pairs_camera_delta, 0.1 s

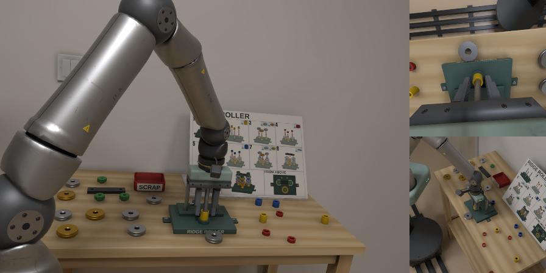R 1 198 951, -11 96 25, -97 -6 -21, 32. Base. Camera 1319, 12 -96 -25

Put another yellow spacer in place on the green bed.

position x=+1 y=-12 z=-3 | base forward=+0 left=+0 turn_left=+0.0
